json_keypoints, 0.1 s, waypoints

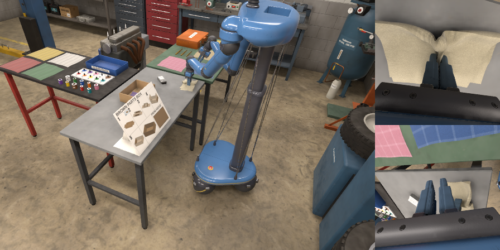R 460 -350 163, 42 6 -91, -91 2 -42, 12. L 470 -167 18, 0 0 -100, -5 100 0, 7. Base. Camera -237 1626 1093, 28 -73 -62, -91 -40 6
{"right": {"points": [409.4, -358.0, 271.1, 474.4, -350.8, 169.3, 445.3, -350.2, 155.7]}, "left": {"points": [469.8, -167.1, 137.7, 469.0, -154.1, 17.7, 470.4, -180.7, 17.7]}, "base": [0.0, 0.0, 0.000]}

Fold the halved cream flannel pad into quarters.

{"right": {"points": [409.8, -357.5, 270.3, 474.6, -349.7, 168.4, 445.5, -349.0, 154.9]}, "left": {"points": [470.4, -166.8, 132.8, 469.3, -154.1, 12.7, 470.5, -180.9, 12.9]}, "base": [-0.1, -0.2, 0.000]}
